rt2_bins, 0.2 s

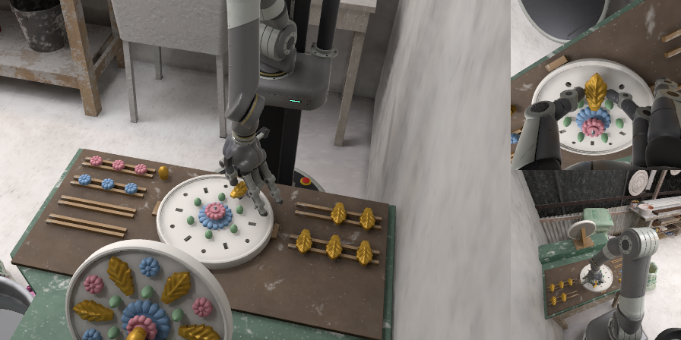R 440 -17 848, -1 0 -100, 55 84 0, 37, tips 0 -32 176, 30 108 170, 0 28 178, -30 106 172. Camera 1484 138 1959, -70 -8 -70, -16 99 4

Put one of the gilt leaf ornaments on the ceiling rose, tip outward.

0 128 128 128 128 128 128 218 128 128 128 128 128 128 128 128 128 128 128 128
